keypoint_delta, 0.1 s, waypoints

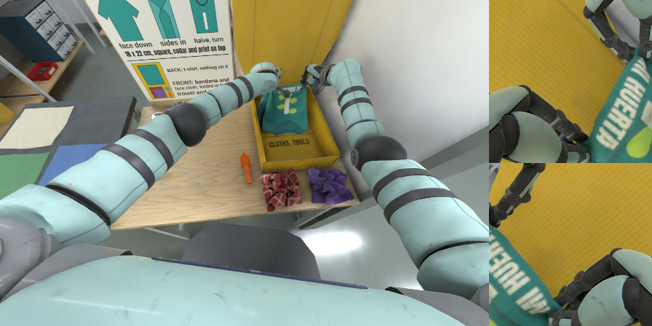R 238 444 617, -13 93 35, -32 -38 87, 1, tips 14 29 105, 19 43 105, 4 43 106. L 118 445 604, 13 93 35, -31 37 -88, 2, tips 12 -32 106, 18 -45 106, 3 -47 105. Base. Head 7 55. Camera 1381, -1 87 48, 100 1 0

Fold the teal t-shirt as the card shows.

R501489492497498506499501498t501518493i497490496m500493497 L500489491501497508498500500t502479492i498513495m501505498 B500500500
